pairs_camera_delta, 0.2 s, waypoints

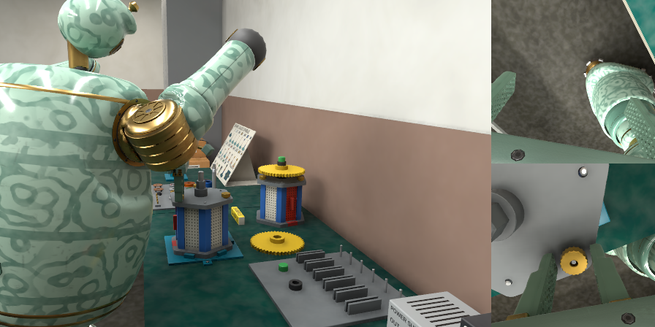R -185 89 1087, -1 98 19, 6 19 -98, 34. L -517 -102 1282, -2 98 20, 83 13 -54, 110. Base. Camera 487, 1 -98 -20

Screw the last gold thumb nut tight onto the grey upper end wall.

R: position x=+0 y=+0 z=+0 rotation rx=+0.0 ry=-0.1 rz=+0.2 grip=+5 | L: position x=+0 y=+0 z=+0 | base forward=+0 left=+0 turn_left=+0.0
